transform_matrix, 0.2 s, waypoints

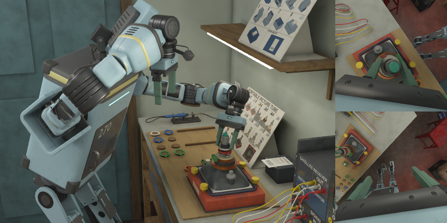R 403 -182 526, 0 0 -100, 0 -100 0, 110. L 516 179 216, -12 -49 -87, -97 23 1, 51. Base. Camera 844 -1352 926, -33 88 -34, 94 34 -2
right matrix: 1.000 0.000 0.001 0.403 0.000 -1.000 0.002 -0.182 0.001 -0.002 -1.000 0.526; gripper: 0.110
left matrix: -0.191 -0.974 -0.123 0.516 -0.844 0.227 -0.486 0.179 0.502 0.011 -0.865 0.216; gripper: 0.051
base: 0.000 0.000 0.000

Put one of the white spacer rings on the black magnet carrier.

right matrix: 1.000 -0.001 0.000 0.403 -0.001 -1.000 0.001 -0.182 0.000 -0.001 -1.000 0.526
left matrix: -0.191 -0.975 -0.115 0.516 -0.848 0.223 -0.481 0.179 0.495 0.006 -0.869 0.207; gripper: 0.041
